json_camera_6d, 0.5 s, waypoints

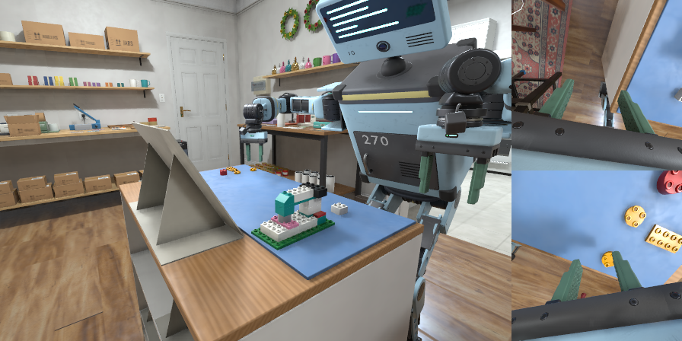R -4 -54 1167, 3 97 24, -94 -6 33, 45. L 360 39 483, 3 97 25, -59 -18 79, 66. Base. Camera 304, -2 -97 -24
{"right": {"position": [-0.004, -0.054, 1.167], "rotation": [-0.335, 0.240, -0.911, -0.942, -0.055, 0.332], "gripper": 0.045}, "left": {"position": [0.360, 0.039, 0.483], "rotation": [-0.808, 0.166, -0.566, -0.589, -0.183, 0.787], "gripper": 0.066}, "base": [0.000, 0.000, 0.000]}

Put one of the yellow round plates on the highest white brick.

{"right": {"position": [-0.012, -0.044, 1.204], "rotation": [-0.328, 0.246, -0.912, -0.944, -0.055, 0.325], "gripper": 0.045}, "left": {"position": [0.359, 0.039, 0.483], "rotation": [-0.810, 0.164, -0.563, -0.585, -0.178, 0.791], "gripper": 0.066}, "base": [0.000, 0.000, 0.000]}
